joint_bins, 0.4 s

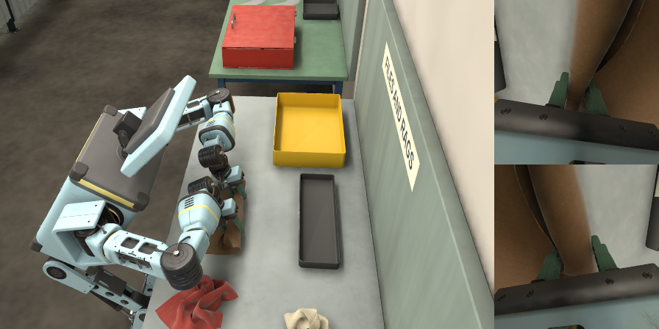R joints 136 30 -93 125 73 -89 5, 478 -84 32, 45 0 -89, 89 1 45, 45. L joints 135 29 -92 124 74 -90 4, 479 81 30, 43 0 -90, -90 0 -43, 26. Torso joints 296. Base. Camera 650 -1172 1276, -8 75 -65, 100 9 -3

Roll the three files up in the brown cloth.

129 126 118 147 84 121 150 90 130 127 118 148 84 122 150 47 128 128 128 128
